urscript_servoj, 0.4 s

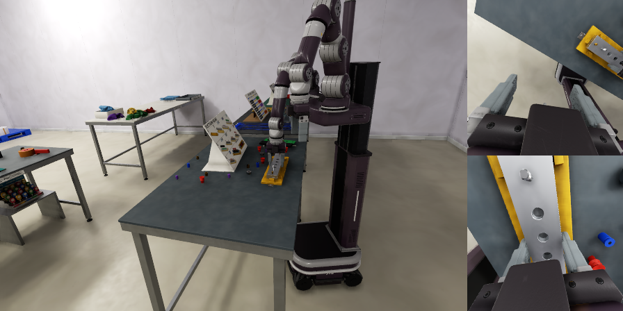R joints -50 47 45 68 1 20 -21, 318 118 36, 0 0 -100, 94 -34 0, 54. L joints 45 19 4 124 0 34 -45, 291 420 289, 0 0 -100, 0 -100 0, 94. Torso joints 862. Base. Camera 550 1304 569, 0 -93 -36, -100 3 -7
servoj([-0.8702, 0.8236, 0.7848, 1.1865, 0.0097, 0.3431, -0.3668]) # right
rq_move(109) # right
servoj([0.7851, 0.3286, 0.0654, 2.1584, -0.0009, 0.5877, -0.7840]) # left
rq_move(0) # left
set_torso([0.862])
set_base([0.000, 0.000, 0.0000])

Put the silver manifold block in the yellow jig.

servoj([-0.8714, 0.8342, 0.7841, 1.1795, 0.0094, 0.3404, -0.3655]) # right
rq_move(137) # right
servoj([0.7854, 0.3287, 0.0658, 2.1588, -0.0008, 0.5868, -0.7845]) # left
set_base([0.000, 0.000, 0.0006])
